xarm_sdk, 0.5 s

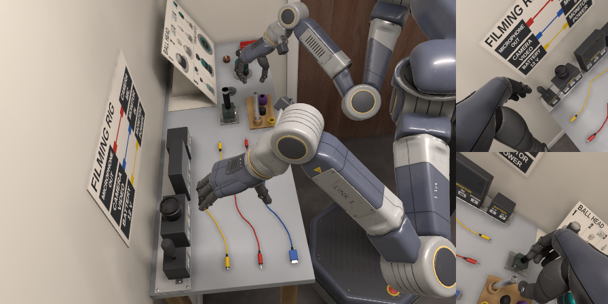R 472 -136 212, 5 0 -100, 99 9 5, 39, tips 15 19 124, 21 73 126, 4 73 125, -12 73 122, -28 76 109. L 419 397 351, 0 0 -100, -100 0 0, 96, tips 15 12 123, 21 -106 124, 4 -106 125, -13 -107 122, -28 -104 102. Base. Camera 292 782 954, 21 -62 -76, -98 -18 -12
right.set_servo_cartesian([472.1, -136.2, 211.7, 177.3, 0.1, 95.4])
right.set_gripper_position(341)
right.move_thumb(15.0, 19.3, 124.5)
right.move_index(21.0, 72.6, 125.7)
right.move_middle(4.0, 73.0, 125.4)
right.move_ring(-12.5, 73.0, 121.8)
right.move_little(-27.5, 75.8, 109.4)
left.set_servo_cartesian([418.7, 396.7, 350.6, 179.9, -0.1, -90.0])
left.set_gripper_position(850)
left.move_thumb(15.1, 12.0, 123.1)
left.move_index(21.1, -105.7, 124.2)
left.move_middle(4.0, -106.2, 125.3)
left.move_ring(-12.5, -106.9, 121.5)
left.move_little(-28.1, -104.4, 102.2)
base.move(0.0, 0.0, 0.0)

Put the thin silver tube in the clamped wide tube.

right.set_servo_cartesian([470.0, -142.4, 175.5, 175.4, 0.2, 98.5])
right.set_gripper_position(151)
right.move_thumb(16.1, 35.8, 121.5)
right.move_index(21.0, 60.4, 123.7)
right.move_middle(4.1, 64.9, 124.4)
right.move_ring(-12.5, 68.0, 121.8)
right.move_little(-27.6, 70.6, 109.1)
left.set_servo_cartesian([418.8, 396.9, 350.4, 179.9, -0.1, -90.0])
base.move(0.1, 0.1, 0.0)
